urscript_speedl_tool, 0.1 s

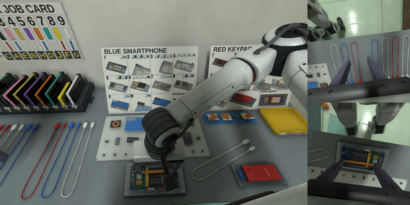R 12 487 154, -1 100 1, -100 -1 -5, 103. L -437 360 141, 0 100 0, -100 0 -6, 60. Base. Camera 526, 0 73 69, 100 0 0

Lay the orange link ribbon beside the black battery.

speedl(in_tool([0.104, 0.002, 0.021, 0.00, 0.00, 0.00]), a=5) # right
rq_move(54) # right
speedl(in_tool([0.000, 0.000, 0.000, 0.00, 0.00, 0.00]), a=5) # left
rq_move(136) # left
set_base([0.000, 0.000, 0.00])
